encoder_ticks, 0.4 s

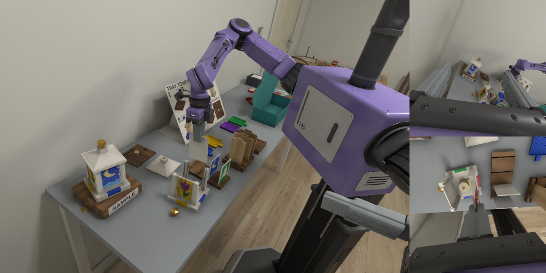R joints 124 47 54 117 -44 -86 -59, 430 -170 241, -7 4 -100, -61 -79 1, 3. L joints 135 119 72 117 122 70 -47, 424 392 476, 66 -74 -13, -66 -65 38, 94. Torso joints 820. Base. Camera 597 514 694, -22 -81 -53, -97 20 11
3462,2585,2665,3376,1553,1072,1373,3,3578,3404,2871,3383,3438,2849,1513,94,820,0,0,2048

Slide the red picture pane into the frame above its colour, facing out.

3447,2570,2670,3371,1539,1089,1359,0,3579,3404,2871,3382,3438,2850,1512,94,820,0,0,2048
